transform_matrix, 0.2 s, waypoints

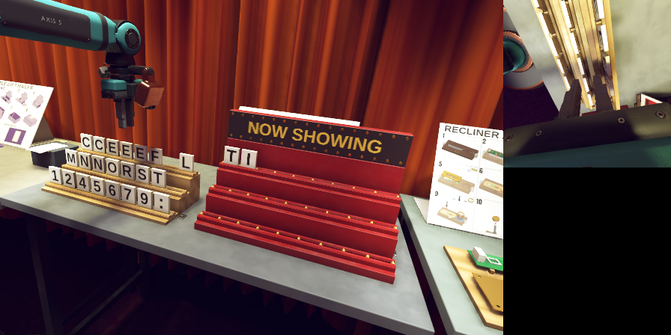R 502 -127 226, 3 -1 -100, 98 -21 3, 20. Camera -261 -570 400, 94 9 -32, 12 -99 9
matrix: 0.210 0.977 0.033 0.502 0.978 -0.210 -0.015 -0.127 -0.008 0.035 -0.999 0.226; gripper: 0.020

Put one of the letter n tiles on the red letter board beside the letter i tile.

matrix: 0.210 0.978 -0.001 0.507 0.978 -0.210 0.001 -0.062 0.001 -0.001 -1.000 0.212
